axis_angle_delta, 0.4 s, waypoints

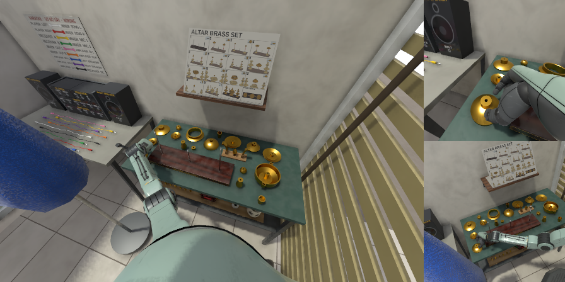R 832 309 62, 25 44 -86, 87 -50 0, 26, tips 20 25 149, 20 89 150, 8 52 90, -13 48 79. Base. Head -12 46. Camera 109 -17 833, 67 -15 -72, -21 -98 0

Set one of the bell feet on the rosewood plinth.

position: 0.9 1.6 -1.5; rotation: -0.29 -0.81 -0.51 0.1; gripper: 1.8; thumb: -0.1 0.6 0.0; index: 0.0 -0.8 0.0; middle: 0.0 0.1 0.0; ring: 0.0 0.0 0.0
